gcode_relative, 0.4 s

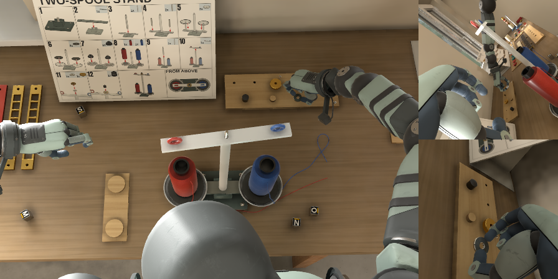R 598 -199 818, 0 0 -100, 62 79 0, 8, tips 14 23 91, 15 52 92, 6 37 56, -8 35 50. L 383 280 1072, 9 -41 -91, -19 89 -42, 23, tips 14 -14 91, 14 -64 91, 5 -36 62, -8 -34 55. Base. Camera 77 30 1935, 35 0 -94, -3 -100 -1

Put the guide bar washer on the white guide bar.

T1 G91 G1 X-32.4 Y38.7 Z74.2 A0.4 B-0.3 C7.7 S5.5
T1 M100 (middle) 0.0 -0.3 1.1
T2 G91 G1 X0.0 Y0.0 Z0.0 A0.0 B0.0 C0.0 S23.6
